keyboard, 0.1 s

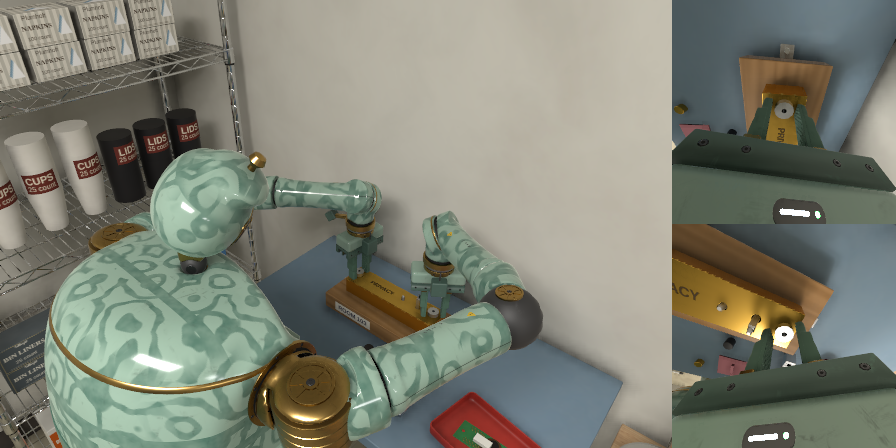R 208 764 810, 0 100 -1, 100 0 -10, 32. L 49 765 956, 0 100 1, 77 0 64, 32. Base. Camera 1714, -1 55 84, 100 1 0

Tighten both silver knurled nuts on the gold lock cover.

R> q12 L> q12
